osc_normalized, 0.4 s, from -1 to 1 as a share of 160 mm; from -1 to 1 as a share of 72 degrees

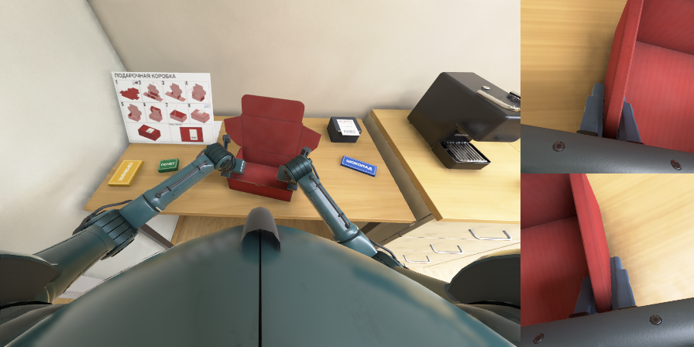R 494 -126 824, 44 -12 -89, -25 -97 0, 9. L 547 98 828, 47 -12 -88, -25 -97 0, 9. Base. Head 0 52. Camera 99 0 1373, 62 0 -78, 0 -100 0

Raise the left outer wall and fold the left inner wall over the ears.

[0.000, 0.000, 0.000, 0.000, 0.000, 0.000, 0.86, 0.000, 0.001, -0.032, 0.000, 0.000, 0.000, 0.86, 0.000, 0.000, 0.000, 0.000, 0.000]
